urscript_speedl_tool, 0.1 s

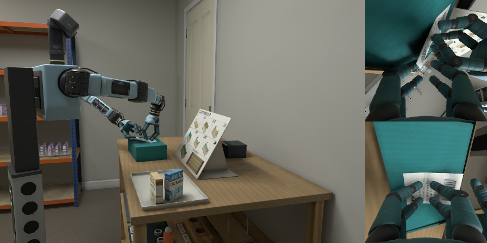R -191 317 1517, -23 97 -9, -91 -24 -34, 13, tips 19 -14 131, 19 15 131, -19 14 131, -19 -14 131. L -256 295 1486, 69 36 -63, 59 -78 20, 18, tips 18 16 131, 19 -18 132, -19 -15 131, -19 15 131. Base. Camera 414, 0 14 99, 100 -1 0

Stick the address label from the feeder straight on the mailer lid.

speedl(in_tool([0.000, 0.000, 0.000, 0.00, 0.00, 0.00]), a=5) # right
rq_move(215) # right
set_thumb([0.000, 0.000, 0.000]) # right
set_index([0.000, 0.000, 0.000]) # right
set_middle([0.000, 0.010, -0.004]) # right
set_ring([0.000, 0.000, 0.000]) # right
speedl(in_tool([-0.038, -0.033, -0.021, 0.00, 0.00, 0.00]), a=5) # left
rq_move(206) # left
set_thumb([0.000, 0.000, 0.000]) # left
set_index([0.000, 0.012, -0.001]) # left
set_middle([0.000, 0.000, 0.000]) # left
set_ring([0.000, 0.000, 0.000]) # left
set_base([0.000, 0.000, 0.00])
